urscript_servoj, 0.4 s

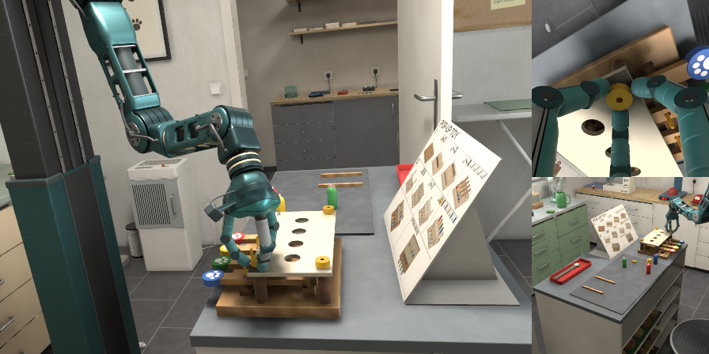R joints 33 16 87 -17 -66 -154, 441 -273 113, -1 0 -100, -53 85 1, 26, tips 0 -21 152, 18 11 153, -19 11 153. Torso joints 827. Base. Camera 612 -959 466, -19 94 -28, 98 17 -10
servoj([0.5786, 0.2748, 1.5102, -0.3003, -1.1577, -2.6845])
rq_move(210)
set_thumb([0.000, -0.021, 0.152])
set_index([0.018, 0.011, 0.153])
set_middle([-0.019, 0.011, 0.153])
set_torso([0.827])
set_base([0.000, 0.000, 0.0000])

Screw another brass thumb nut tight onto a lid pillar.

servoj([0.6224, 0.2579, 1.5330, -0.1067, -1.1019, -2.9838])
rq_move(244)
set_thumb([0.000, -0.014, 0.150])
set_index([0.009, 0.005, 0.148])
set_middle([-0.010, 0.006, 0.149])
set_base([0.000, 0.000, -0.0002])
